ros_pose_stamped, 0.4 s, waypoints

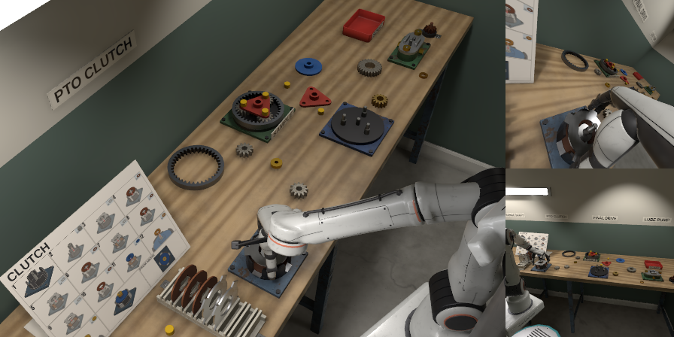R 470 228 67, 2 0 -100, 83 -56 2, 125, tips 21 -6 177, 34 141 178, 9 141 178, -14 58 90, -30 56 81. Base. Camera -159 778 1275, 53 -42 -73, -62 -78 0
pose: {position: {x: 0.4705, y: 0.2276, z: 0.0673}, orientation: {x: 0.882, y: 0.471, z: 0.009, w: 0.004}}
gripper: {position: 0.1252}
thumb: {thumb_x: 0.0213, thumb_y: -0.0057, thumb_z: 0.1770}
index: {index_x: 0.0340, index_y: 0.1407, index_z: 0.1780}
middle: {middle_x: 0.0091, middle_y: 0.1410, middle_z: 0.1778}
ring: {ring_x: -0.0144, ring_y: 0.0575, ring_z: 0.0899}
little: {little_x: -0.0300, little_y: 0.0564, little_z: 0.0806}
base: {forward: 0.0000, left: 0.0000, turn_left: 0.000}

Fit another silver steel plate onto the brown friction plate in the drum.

pose: {position: {x: 0.4703, y: 0.2270, z: 0.0712}, orientation: {x: 0.863, y: 0.506, z: 0.008, w: 0.004}}
gripper: {position: 0.1107}
thumb: {thumb_x: 0.0214, thumb_y: 0.0059, thumb_z: 0.1786}
index: {index_x: 0.0330, index_y: 0.1337, index_z: 0.1800}
middle: {middle_x: 0.0091, middle_y: 0.1353, middle_z: 0.1781}
ring: {ring_x: -0.0143, ring_y: 0.0585, ring_z: 0.0848}
little: {little_x: -0.0294, little_y: 0.0576, little_z: 0.0767}
base: {forward: 0.0000, left: -0.0001, turn_left: 0.000}
